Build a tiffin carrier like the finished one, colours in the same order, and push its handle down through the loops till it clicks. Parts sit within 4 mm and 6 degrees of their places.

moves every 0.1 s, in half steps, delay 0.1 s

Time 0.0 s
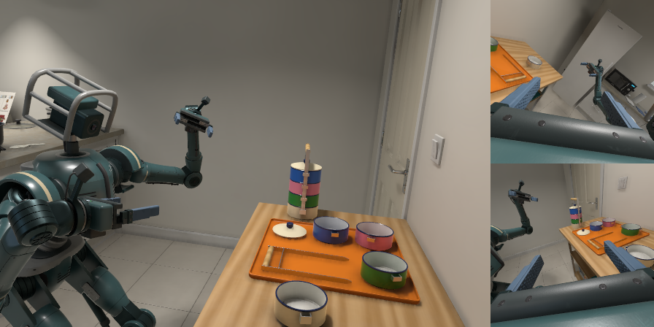C513 R440569440555514583584491446110e365617418 L454546567517513402409463480110e441611644

hold
R500496500 L500496500
R500488500e500488500 L500488500e500488500
R500478500e500476500 L500478500e500478500
R500466500e500466500 L500466500e500466500
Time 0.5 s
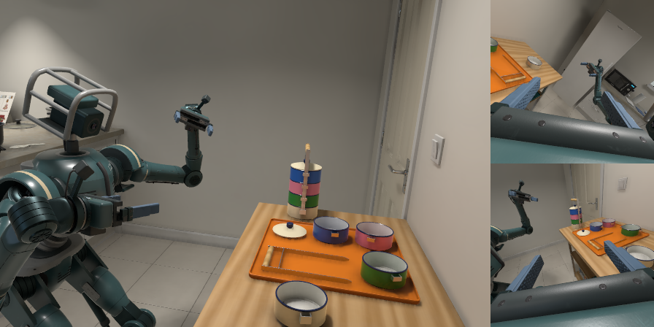C513 R440566440555514583584491446110e365614417 L454543567517513402409463480110e441608644

R500456500e501458499 L500456500e501456499
R500452500e503454500 L500450500e503450500
R500454500e501456499 L500454500e500454500
R500458500e500460500 L500460500e500460500
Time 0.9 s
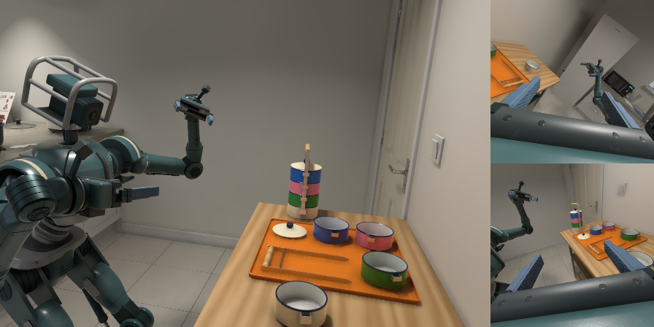C513 R440556440554514583584492446110e366604417 L454533567517513402409463480110e442598644

R500460500e500460500 L500460500e500460500
R500460500e500460500 L500458500e500460500
R500458500e500458500 L500458500e500458500
R500462500e500460500 L500462500e499462501
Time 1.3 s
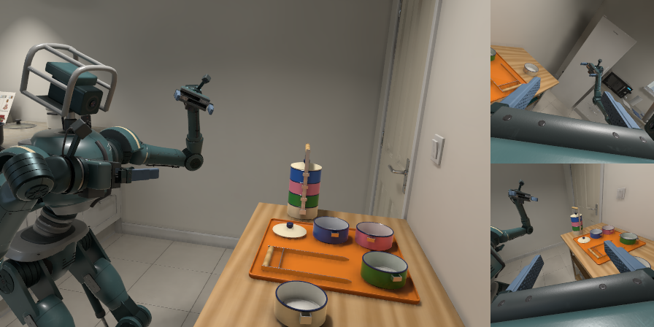C513 R440547440555514583584491446110e366595417 L454524567517513402409463480110e442589644

R500462500e500462500 L500462500e500462500
R500462500e500462500 L500464500e500464500
R500462500e500462500 L500462500e500462500
R500462500e500462500 L500460500e500460500
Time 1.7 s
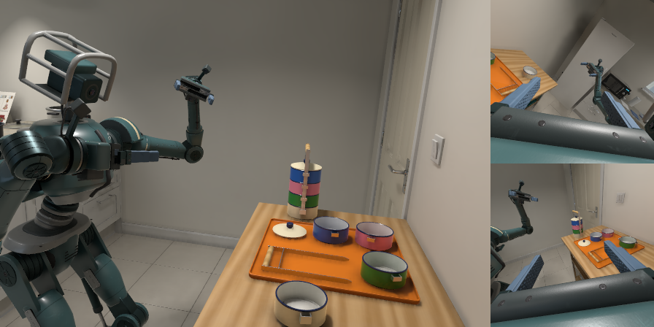C513 R440538440554514583584492446110e366587417 L454516567517513402409463480110e442580644

R500462500e500462500 L500462500e500462500
R500464500e500462500 L500464500e500464500
R500462500e500462500 L500462500e500462500
R500462500e500462500 L500462500e500462500
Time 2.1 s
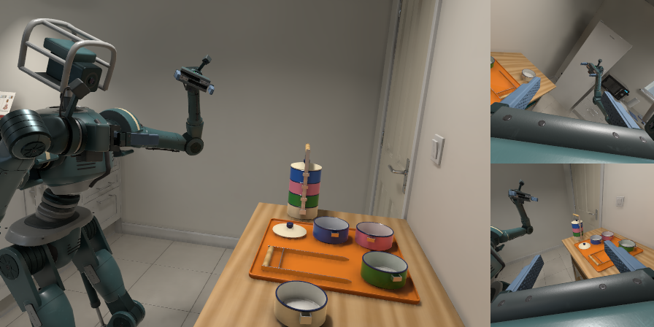C513 R440530440554515583584492446110e366578417 L454507567517513402409463480110e442572644

R500462500e500462500 L500462500e500464500
R500468500e497466500 L500468500e497468500
R500478500e494472503 L500478500e496478501
R500490500 L500492500
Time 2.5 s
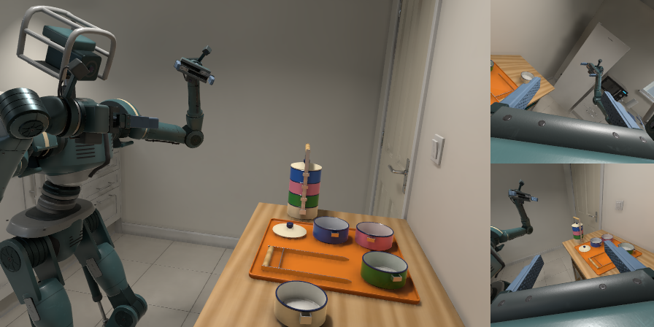C513 R440523440555514583584491446110e365571418 L454500567517513402409463480110e441565644

L500498500
hold
hold
hold
hold
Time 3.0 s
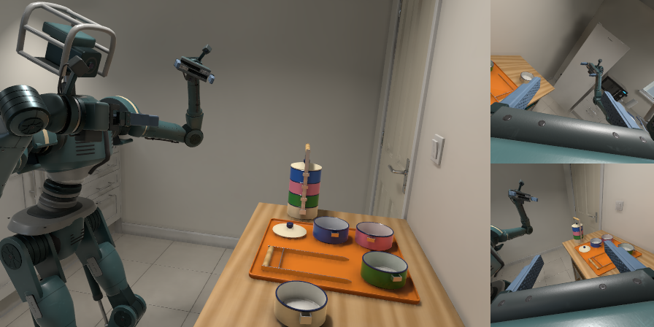C513 R440523440555514583584491446110e365571418 L454500567517513402409463480110e441565644

R500500500 B503502501
B510507502
B519513503
B527518504
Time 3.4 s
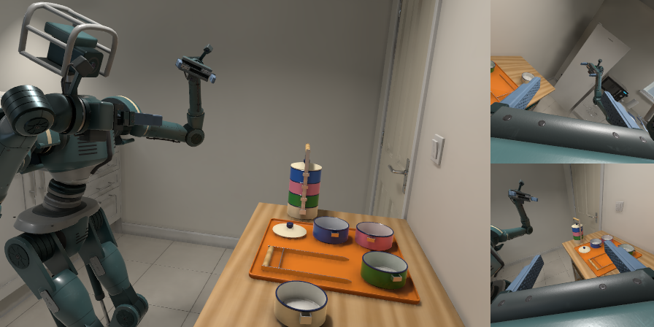C513 R445523442554514583584491447110e370571419 L458500569517513402409464479110e446565646

B534523505
B541527506
B546531507
B550534508
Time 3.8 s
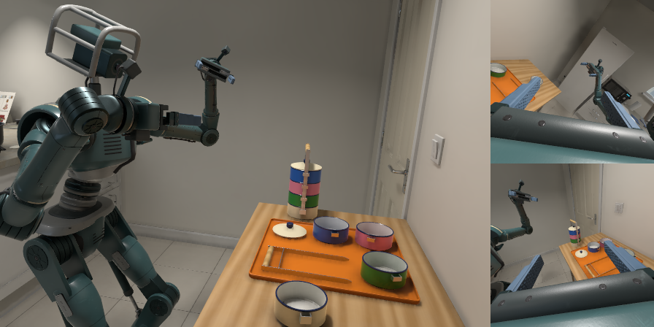C513 R467523450553514584585491448110e392571426 L477500577519513403410464477110e463565654

B552536509
B553536509
B552535508
B551535508
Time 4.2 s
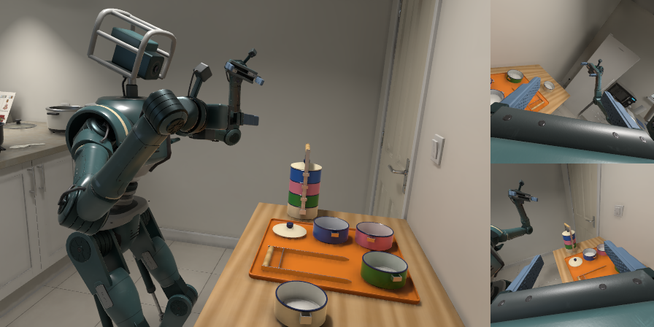C513 R496523462550514585586491450110e422571435 L503500589521513403410463475110e487565665

B547533508
B543530507
B538526506
B532521505
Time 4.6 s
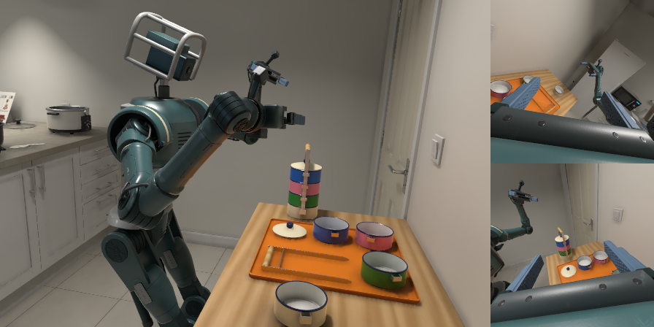C513 R521523472548515586587492452110e447571444 L525500600524513404411463473110e507565675

B525516504
B517511503
B508506502
hold
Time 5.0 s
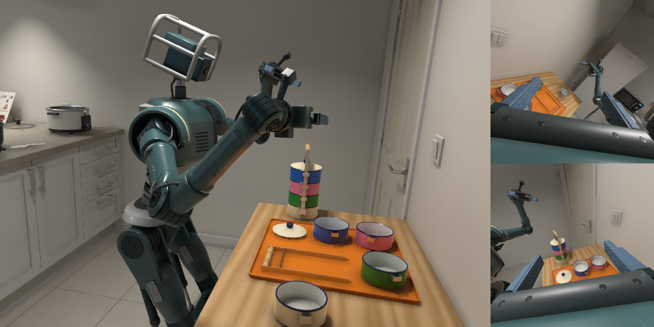C513 R531523477548515587588492453110e458571448 L534500605524513404411463472110e515565680

hold
hold
hold
hold
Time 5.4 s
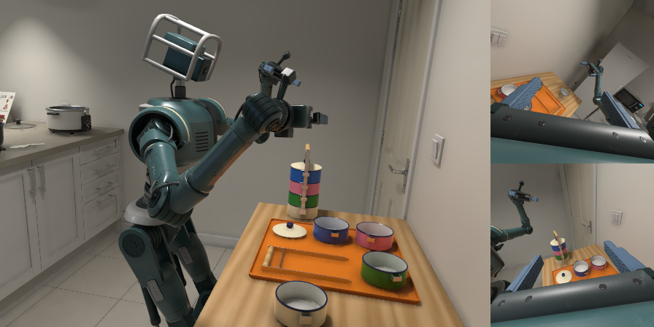C513 R530523476548514587588491453110e457571448 L533500604524513404411463472110e515565680

hold
R500502500
R508512503497504503500
R520524506496508507500
R536544512493514513500
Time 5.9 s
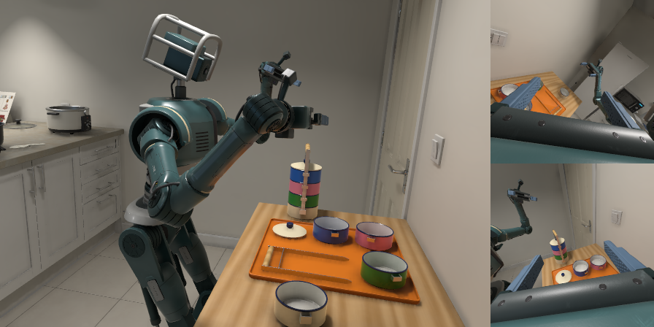C513 R532525477549516586587492451110e457571448 L533500605525513404411463472110e515565680

R552566517491520517460
R560578520490522521460
R563580520488524522460
R563582520487526521460
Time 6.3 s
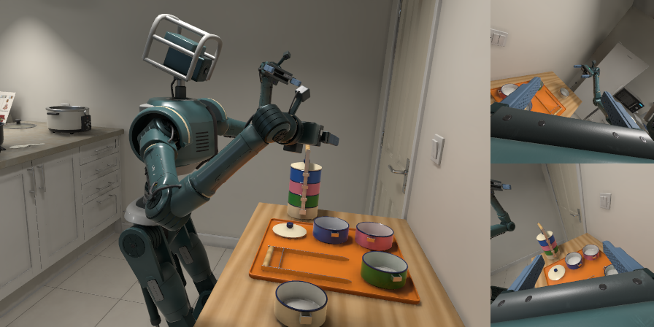C513 R543539481558530576580500439097e456573449 L533500605525513404411463472110e515565680

R563584520487526521460
R563582520488526522460
R563582520488526522462
R562582519485524522500
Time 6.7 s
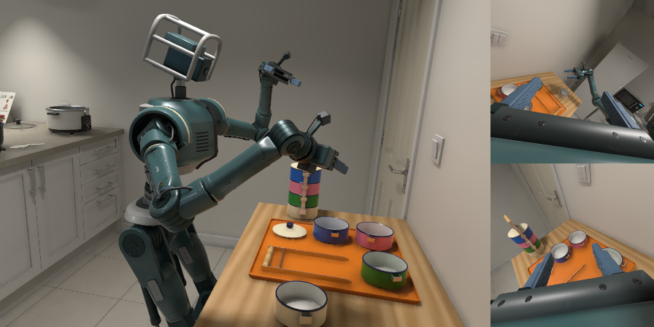C513 R558557485565547560566506425061e461574451 L533500605525513404411463472110e515565680

R560580517485524522500
R562580519487526521500
R562582519488526522500
R560582520488526522500
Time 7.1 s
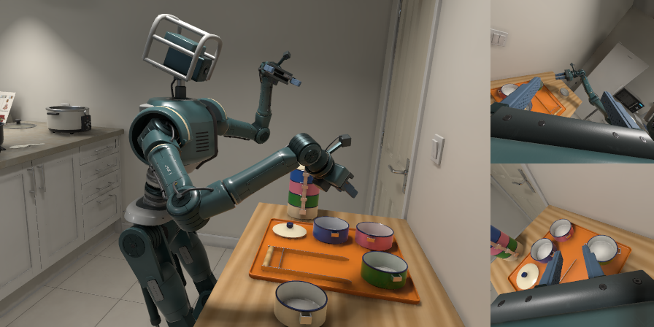C513 R572576490565563542549507413036e471575456 L533500605525513404411463472110e515565680

R559580519487526521500
R559582519485526522500
R558580517485526522500
R556578519488526522500
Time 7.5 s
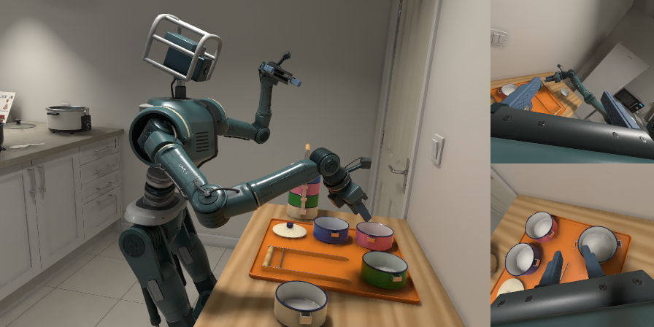C513 R585594494559577523530505405036e484576466 L533500605525513404411463472110e515565680

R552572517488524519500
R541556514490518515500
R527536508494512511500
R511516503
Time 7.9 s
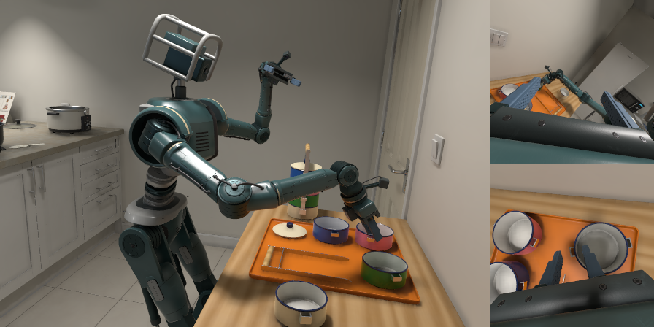C513 R595607497551586508515500401036e495574478 L534500605525513404411463472110e515565680

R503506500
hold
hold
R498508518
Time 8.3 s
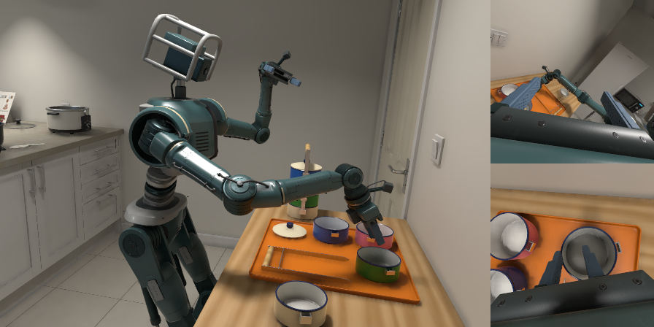C513 R596609497550587507513500401036e496574479 L533500605525513404411463472110e515565680

R498518535501502499500
R497532541
R498544535e495528518
R498552518
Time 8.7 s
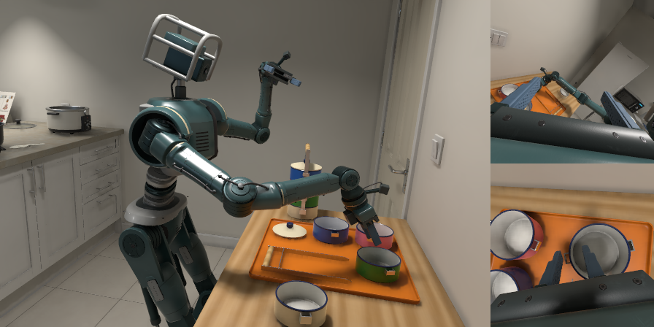C513 R595614504550586507512501401036e495578482 L533500605525513404411463472110e515565680

R498552504
R500538500
R500524500
hold
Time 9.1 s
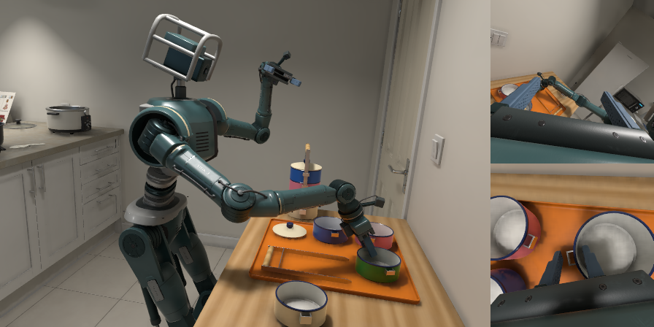C513 R595623506550586507512501401036e495581484 L533500604525513404411463472110e515565680

hold
R501500499
hold
R500500500
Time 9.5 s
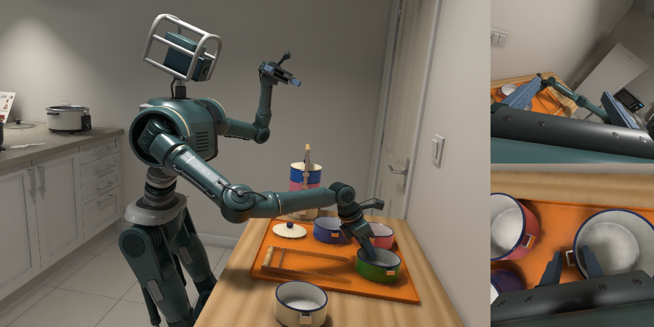C513 R595624505550586507512501401036e495581484 L533500605525513404411463472110e515565680

R500500500500500500464
hold
R500500500
hold
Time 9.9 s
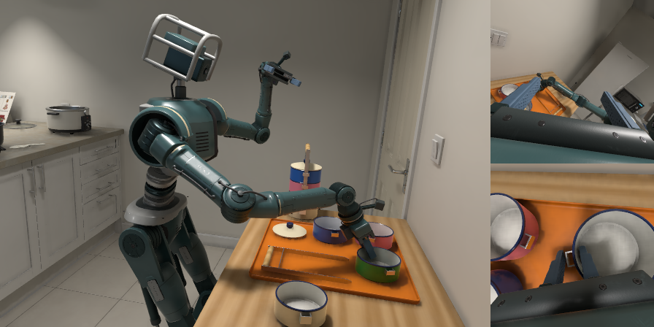C513 R595624505550586507512501401018e495581484 L533500605525513404411463472110e515565680

hold
hold
R500496500
R497474497
R490450493
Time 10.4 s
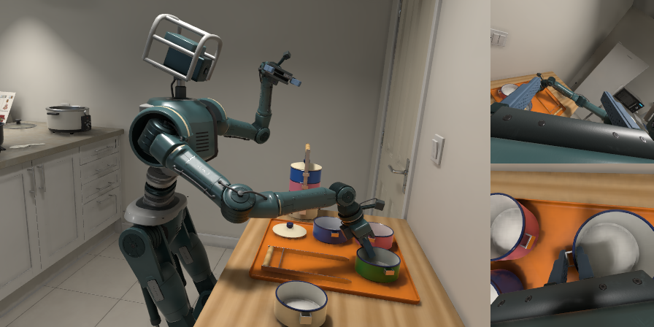C513 R595624506550586507512501401017e495581483 L533500605525513404411463472110e515565680

R468444475
R443450457500502500500
R427458443500504500500
R420466438500504500500
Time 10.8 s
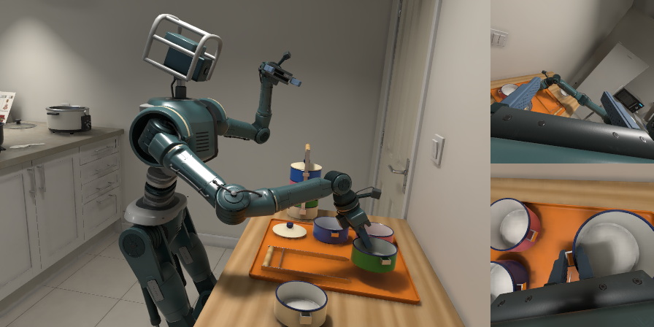C513 R586612499551586507511501401017e486580471 L533500605524513404411463472110e515565680

R418474437500504500500
R414480435500504503500
R414486435500504503500
R414490433499504501500
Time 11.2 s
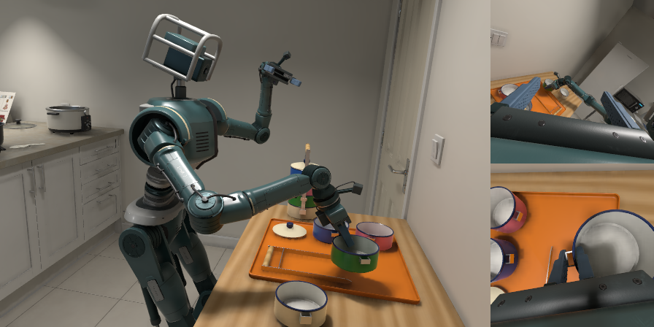C513 R568607485551586505508501400017e469579457 L533500605524513404411463472110e515565680

R414494433499504501500e407488451
R414498433500504500500
R413500434500504500500
R413500434499504501500
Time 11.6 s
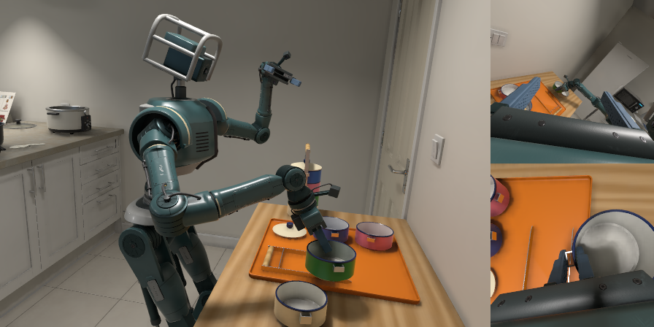C513 R549606470551586503505501400017e448574447 L533500605524513404411463472110e515565680

R415500434499504501500
R421500437499504501500
R438498452
R460498469
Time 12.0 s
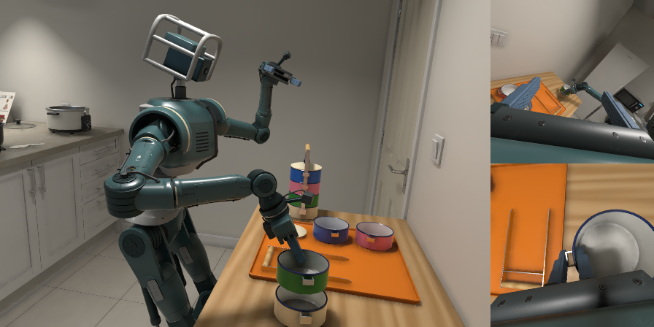C513 R532606456550586501502501400017e429557441 L533500604524513404411463472110e515565680

R481498485
hold
R499500499500502500500
hold
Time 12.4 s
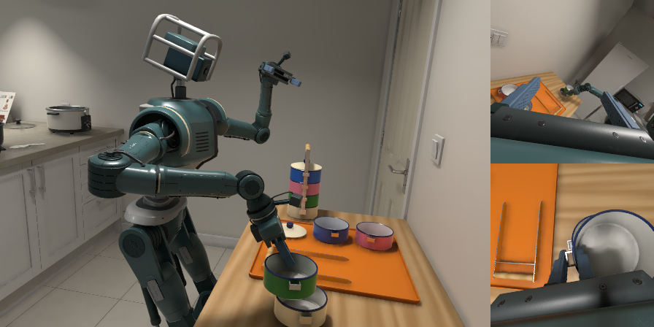C513 R528606454550587501502501400017e426553441 L533500605525513404411463472110e515565680

hold
R508504500
R517508503
R528512506
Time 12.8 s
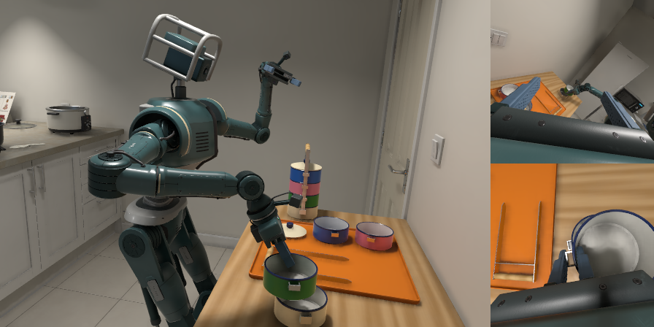C513 R529607454550586501501501400017e428556441 L533500605525513404411463472110e515565680

R534516507499498499500
R527518505
R516516502499500499500
R508514500
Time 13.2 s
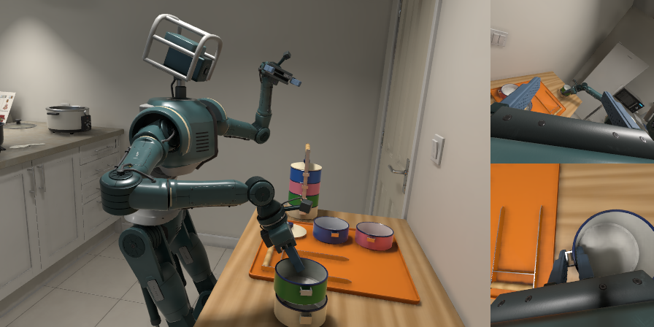C513 R535611455551586502502501400017e433564442 L534500604525513404411463472110e515565680

R503514500
R500512500
R500508500
hold
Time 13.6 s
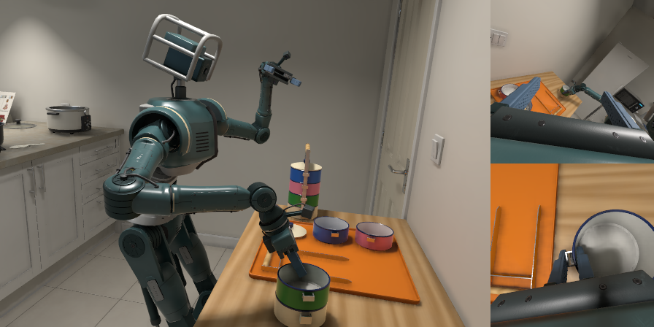C513 R536613455551586501502501400017e433565443 L533500605525513404411463472110e515565680

hold
hold
R500504500500500500517
hold
hold
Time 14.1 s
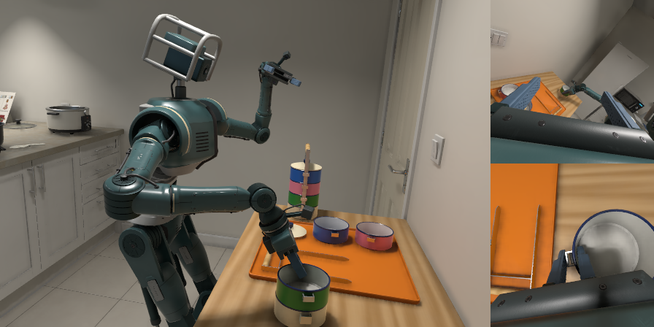C513 R536614455551586501502501400029e433565443 L533500605525513404411463472110e515565680

hold
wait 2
R500492500
R500476500
R501452501
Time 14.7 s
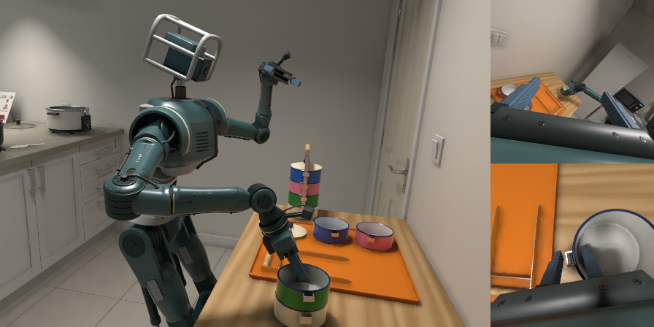C513 R536613455551586501502501400034e433565443 L533500605525513404411463472110e515565680

R503430503500502500500
R511426512500504500500
R522440523500504500500
R539462538500508500500
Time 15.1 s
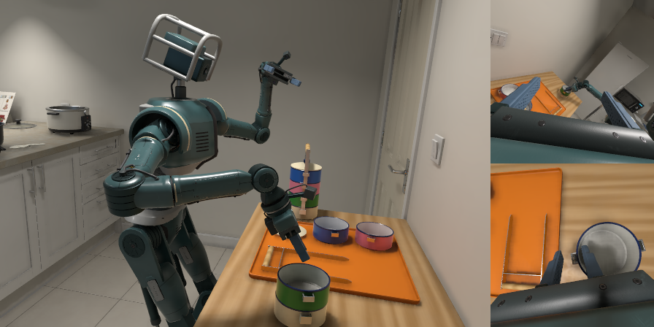C513 R537598457551586500500500400034e438565443 L533500605525513404411463472110e515565680

R554486551500512500500
R562502563500512500503
R567512568500514500500
R570516571500514500500
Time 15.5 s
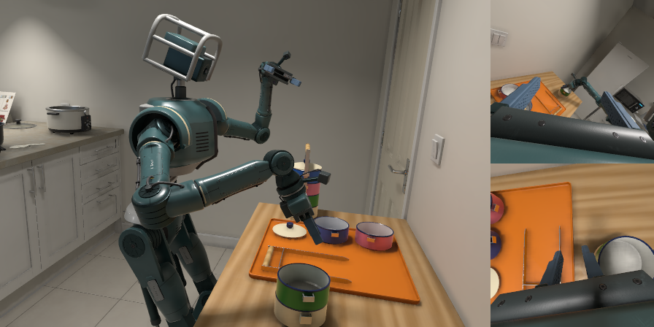C513 R549596469551586496491501400037e457574449 L533500605525513404411463472110e515565680

R570516571500514500500
R570518571500514500500
R570518571500514500500
R570516571500514500500
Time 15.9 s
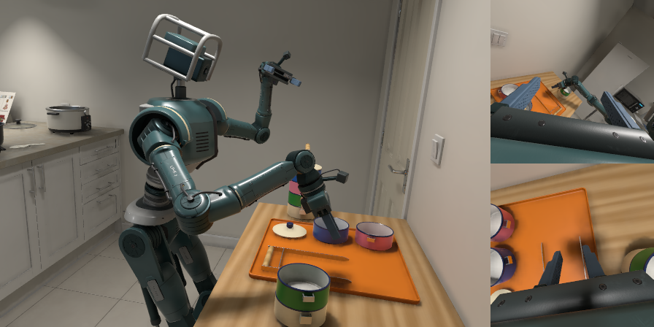C513 R565600484549586491481501402037e476579461 L533500605525513404411463472110e515565680

R569516570500516500500
R570516571500516500500
R569516570500514497500
R569516570500514497500
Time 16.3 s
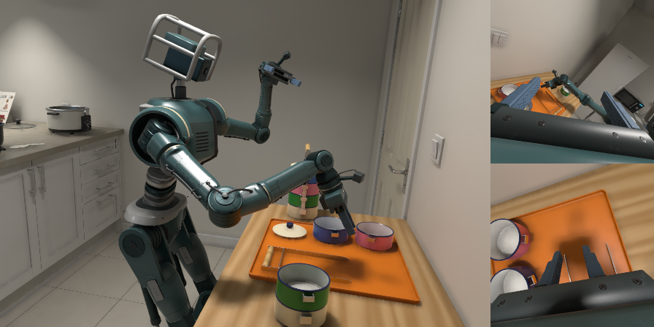C513 R581603500547587485469500405037e492579478 L533500605525513404411463472110e515565680

R569518570500514500500e560466578
R570518571500514500500e559450579
R569514567501514499500e553450591
R558512555501512499500e541456590
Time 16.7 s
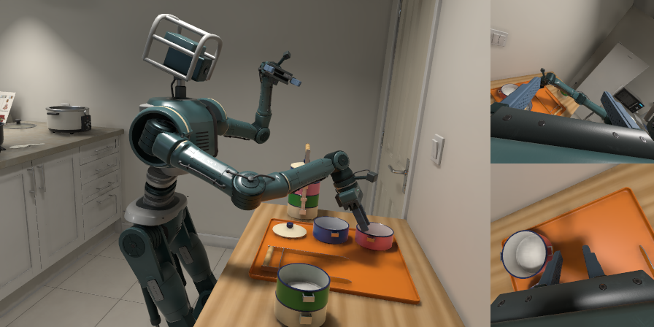C513 R596607516545587479459500409037e505570497 L533500605525513404411463472110e515565680

R541510541500508500500e525462573
R523506522500504500500e513474543
R510502507501502499500
hold
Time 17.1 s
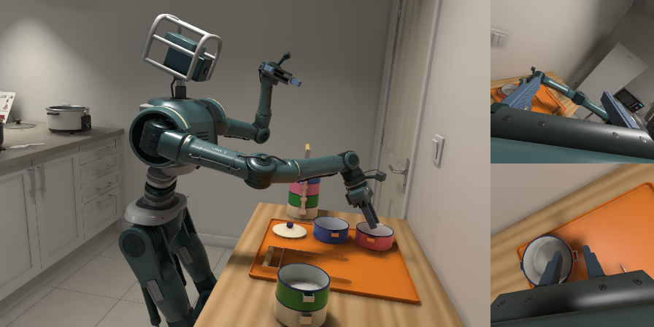C513 R603609524544587477454500411037e509564508 L533500605525513404411463472110e515565680

hold
hold
hold
R500510500
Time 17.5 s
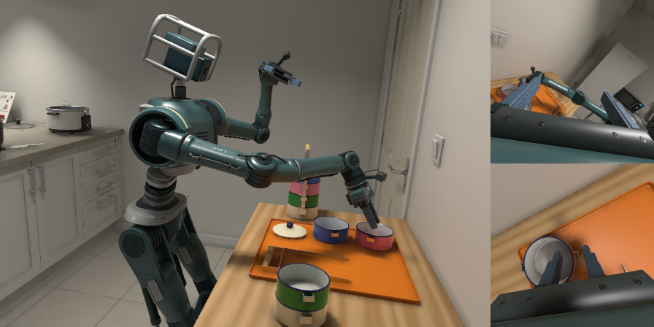C513 R603609523545587477454500411037e509564507 L533500605525513404411463472110e515565680

R500524500
R500542500
R500552500
R500552500500502500500
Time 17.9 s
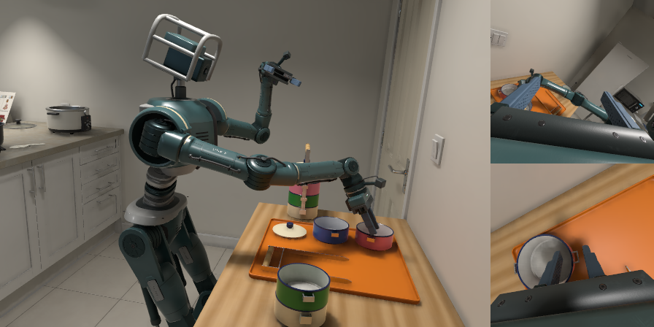C513 R603617523544587477454500411037e509567509 L533500605525513404411463472110e515565680

R500544500
R499532501
R500520500
hold
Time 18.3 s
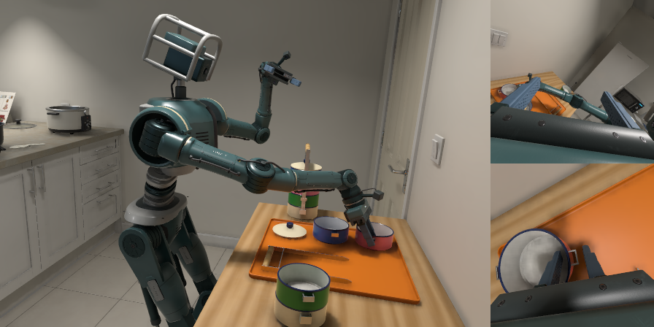C513 R603624523544587477453500412037e508570512 L533500605525513404411463472110e515565680

R500502500
hold
hold
R500500500500500500463
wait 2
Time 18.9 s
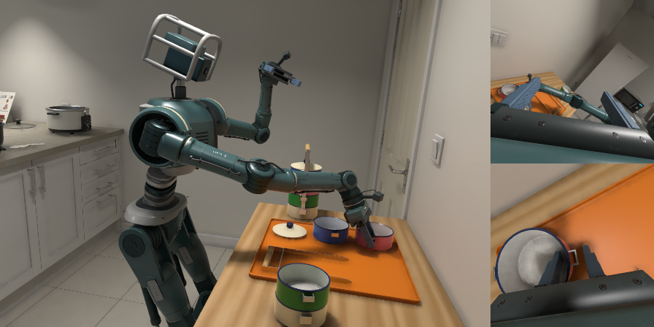C513 R603625523544587477453500412032e508570512 L533500605525513404411463472110e515565680

hold
hold
hold
R500486497
